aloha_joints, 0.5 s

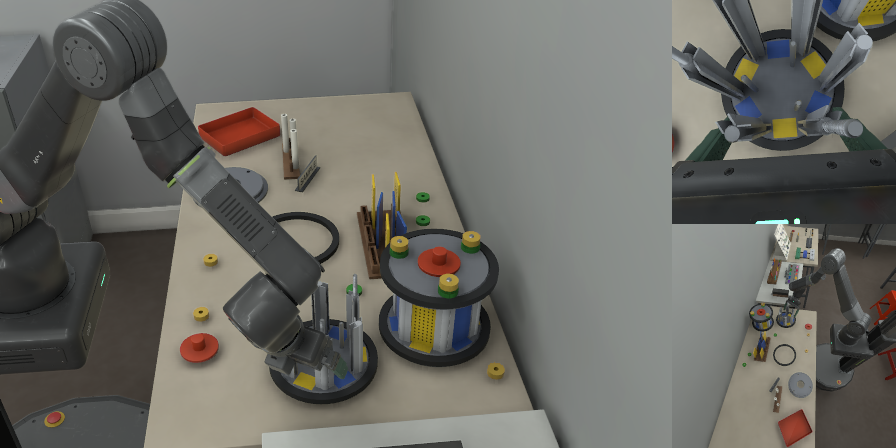R joints 29 52 81 39 53 67, 542 -199 64, 26 43 -87, 86 -52 0, 110. Torso joints 444. Base. Camera 545 -993 903, 5 81 -59, 100 -7 -2
[0.506, 0.905, 1.407, 0.674, 0.927, 1.165, 1.00, 0.444, 0.000, 0.000, 0.000]

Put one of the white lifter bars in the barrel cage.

[0.494, 0.694, 1.381, 0.584, 1.114, 1.337, 0.63, 0.445, 0.000, 0.000, 0.000]
